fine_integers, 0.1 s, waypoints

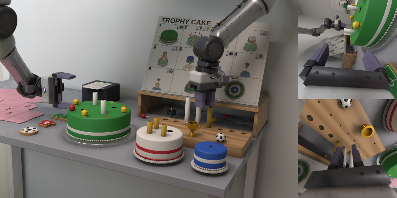R -102 -297 123, 0 0 -100, -28 96 0, 26. L 149 96 111, -64 -77 0, 0 0 -100, 94. Base. Camera -1219 235 465, 92 -29 -26, -29 -96 4
-10216,-29744,12326,4510,-31054,26,2561,14862,9619,11052,-6589,-18181,18184,9400,0,0,0

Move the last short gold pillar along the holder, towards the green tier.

-7625,-33122,12206,7477,-30479,39,2561,14941,9653,11111,-6568,-18257,18130,9400,-3,-12,-2
